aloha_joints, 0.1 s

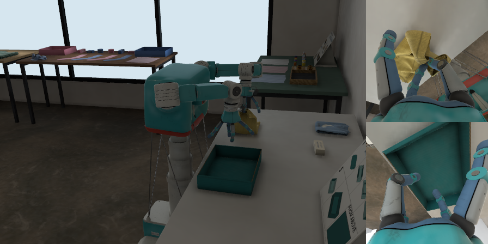R joints 97 91 -84 124 -73 84 -63, 375 -345 145, -1 -1 -100, 40 -91 0, 40, tips 0 -27 123, 96 0 108, 0 26 123, -93 0 111. L joints 86 36 -58 115 -87 93 9, 363 34 139, 1 -18 -98, 7 -98 18, 0, tips 0 6 125, 75 0 122, 0 -7 123, -75 0 122. Torso joints 351. Base. Camera 699 -1791 781, -33 88 -35, 94 34 -4
[1.498, 0.631, -1.004, 2.002, -1.526, 1.620, 0.162, 0.00, 0.000, 0.006, 0.125, 0.075, 0.000, 0.122, 0.000, -0.007, 0.123, -0.075, 0.000, 0.122, 1.693, 1.593, -1.472, 2.159, -1.282, 1.466, -1.095, 0.31, 0.000, -0.027, 0.123, 0.096, 0.000, 0.108, 0.000, 0.026, 0.123, -0.093, 0.000, 0.111, 0.351, 0.000, 0.000, 0.000]

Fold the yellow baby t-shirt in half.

[1.419, 0.731, -0.947, 2.086, -1.523, 1.561, 0.123, 0.00, 0.000, -0.020, 0.106, 0.076, 0.000, 0.122, 0.000, 0.024, 0.098, -0.076, 0.000, 0.122, 1.693, 1.593, -1.472, 2.159, -1.282, 1.466, -1.095, 0.32, 0.000, -0.027, 0.123, 0.096, 0.000, 0.109, 0.000, 0.027, 0.123, -0.097, 0.000, 0.108, 0.351, 0.000, 0.000, 0.000]
